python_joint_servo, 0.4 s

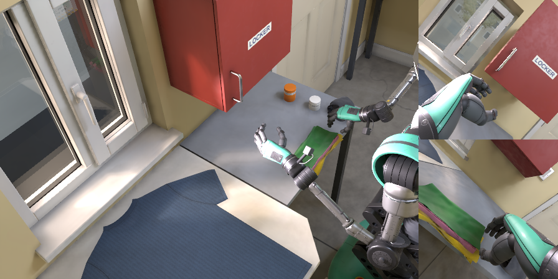R joints 72 61 -105 139 -4 -74 91, 408 -123 823, 31 -1 -95, 94 14 31, 38, tips 15 20 124, 21 74 125, 4 73 125, -12 74 121, -27 76 109. L joints -6 16 12 132 53 -26 49, 508 208 1043, 61 -79 -4, -77 -58 -26, 38, tips 15 -20 124, 21 -73 126, 4 -73 126, -13 -74 122, -28 -75 109. Torso joints 233. Base. Camera -88 1105 2169, 48 -48 -73, -77 -63 -9
right.servo_j([1.254, 1.059, -1.824, 2.428, -0.076, -1.289, 1.596])
right.gripper.move(0.038)
right.move_thumb(0.015, 0.020, 0.124)
right.move_index(0.021, 0.074, 0.125)
right.move_middle(0.004, 0.073, 0.125)
right.move_ring(-0.012, 0.074, 0.121)
right.move_little(-0.027, 0.076, 0.109)
left.servo_j([-0.100, 0.277, 0.203, 2.305, 0.927, -0.453, 0.847])
left.gripper.move(0.038)
left.move_thumb(0.015, -0.020, 0.124)
left.move_index(0.021, -0.073, 0.126)
left.move_middle(0.004, -0.073, 0.126)
left.move_ring(-0.013, -0.074, 0.122)
left.move_little(-0.028, -0.075, 0.109)
torso.move(0.233)
base.move(0.000, 0.000, 0.000)

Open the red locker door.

right.servo_j([1.253, 1.060, -1.825, 2.426, -0.078, -1.287, 1.597])
left.servo_j([0.097, 0.099, 0.188, 2.276, 0.561, -0.480, 1.238])
left.move_index(0.021, -0.073, 0.125)
left.move_middle(0.004, -0.073, 0.125)
left.move_ring(-0.012, -0.074, 0.122)
